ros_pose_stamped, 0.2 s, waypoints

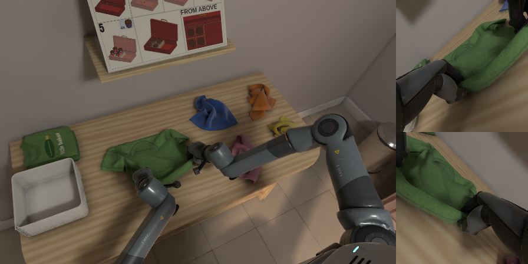R 614 -82 800, -1 0 -100, 99 12 -1, 1, tips 17 42 121, 24 58 124, 6 60 124, -13 54 121. L 592 127 801, 0 0 -100, -100 -1 0, 1, tips 18 -42 121, 25 -59 124, 6 -58 123, -13 -55 121. Base. Camera 175 228 1757, 48 -33 -81, -45 -89 10
right_pose: {position: {x: 0.6144, y: -0.0824, z: 0.7998}, orientation: {x: -0.663, y: -0.749, z: 0.004, w: 0.005}}
right_gripper: {position: 0.0005}
right_thumb: {thumb_x: 0.0167, thumb_y: 0.0420, thumb_z: 0.1215}
right_index: {index_x: 0.0245, index_y: 0.0579, index_z: 0.1240}
right_middle: {middle_x: 0.0056, middle_y: 0.0602, middle_z: 0.1236}
right_ring: {ring_x: -0.0132, ring_y: 0.0540, ring_z: 0.1211}
left_pose: {position: {x: 0.5918, y: 0.1269, z: 0.8011}, orientation: {x: -0.709, y: 0.705, z: 0.000, w: 0.003}}
left_gripper: {position: 0.0007}
left_thumb: {thumb_x: 0.0177, thumb_y: -0.0416, thumb_z: 0.1212}
left_index: {index_x: 0.0246, index_y: -0.0591, index_z: 0.1238}
left_middle: {middle_x: 0.0056, middle_y: -0.0585, middle_z: 0.1234}
left_ring: {ring_x: -0.0133, ring_y: -0.0548, ring_z: 0.1214}
base: {forward: 0.0000, left: 0.0000, turn_left: 0.000}

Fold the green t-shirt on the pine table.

right_pose: {position: {x: 0.6153, y: -0.0819, z: 0.8196}, orientation: {x: -0.666, y: -0.746, z: 0.008, w: 0.006}}
right_gripper: {position: 0.0000}
right_thumb: {thumb_x: 0.0218, thumb_y: 0.0709, thumb_z: 0.1055}
right_index: {index_x: 0.0225, index_y: 0.0389, index_z: 0.1156}
right_middle: {middle_x: 0.0056, middle_y: 0.0503, middle_z: 0.1194}
right_ring: {ring_x: -0.0133, ring_y: 0.0545, ring_z: 0.1211}
left_pose: {position: {x: 0.5938, y: 0.1294, z: 0.8219}, orientation: {x: -0.709, y: 0.705, z: 0.002, w: -0.001}}
left_gripper: {position: 0.0000}
left_thumb: {thumb_x: 0.0217, thumb_y: -0.0686, thumb_z: 0.1068}
left_index: {index_x: 0.0226, index_y: -0.0399, index_z: 0.1155}
left_middle: {middle_x: 0.0056, middle_y: -0.0494, middle_z: 0.1194}
left_ring: {ring_x: -0.0133, ring_y: -0.0543, ring_z: 0.1213}
